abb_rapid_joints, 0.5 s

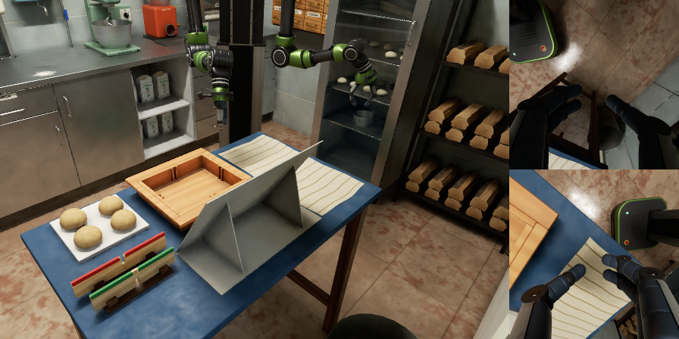R joints -21 13 96 -12 -77 -159, 552 -58 144, -12 0 -99, -99 1 12, 21, tips 0 -20 145, 12 19 146, -12 19 146. L joints 53 -8 118 -14 -73 -159, 293 549 142, 0 0 -100, 26 96 0, 32, tips 0 25 146, 12 -24 146, -12 -24 146. Torso joints 778. Base. Camera 1783 42 731, -84 2 -54, 1 100 3
T_ROB_R: MoveAbsJ [-20.9,12.9,95.5,-11.7,-77.5,-159.3], vmax, fine, tool0;
T_ROB_R: g_MoveTo 21.3;
T_ROB_R: Set_thumb [0.0,-19.7,145.1];
T_ROB_R: Set_index [11.5,18.7,146.4];
T_ROB_R: Set_middle [-11.5,18.7,146.4];
T_ROB_L: MoveAbsJ [53.4,-7.5,117.6,-14.1,-72.5,-159.1], vmax, fine, tool0;
T_ROB_L: g_MoveTo 31.7;
T_ROB_L: Set_thumb [0.0,24.9,145.7];
T_ROB_L: Set_index [11.5,-23.9,146.4];
T_ROB_L: Set_middle [-11.5,-23.9,146.4];
Set_torso [778.1];
Set_base [0.0,0.0,0.0];

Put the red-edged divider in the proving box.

T_ROB_R: MoveAbsJ [-20.7,13.0,95.3,-11.5,-77.3,-159.4], vmax, fine, tool0;
T_ROB_R: g_MoveTo 21.6;
T_ROB_R: Set_thumb [0.0,-20.0,145.2];
T_ROB_R: Set_index [11.5,19.0,146.5];
T_ROB_R: Set_middle [-11.5,19.0,146.5];
T_ROB_L: MoveAbsJ [53.1,-7.5,117.7,-14.4,-72.6,-158.8], vmax, fine, tool0;
T_ROB_L: g_MoveTo 31.6;
T_ROB_L: Set_thumb [0.0,25.0,145.9];
T_ROB_L: Set_index [11.5,-24.1,147.1];
T_ROB_L: Set_middle [-11.5,-24.1,147.1];
Set_base [17.5,-35.4,1.8];
